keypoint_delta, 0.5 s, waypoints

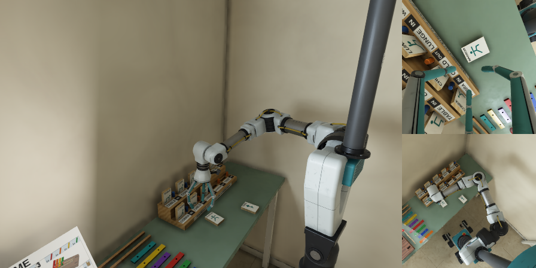R 1 754 1019, -3 100 -1, -15 -2 -99, 74, tips 0 -44 199, 37 21 199, -38 22 199. Base. Camera 847, 0 35 94, 100 0 0

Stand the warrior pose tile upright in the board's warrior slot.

R514553544591495427576461443t500500500i500500500m500500500 B500500500
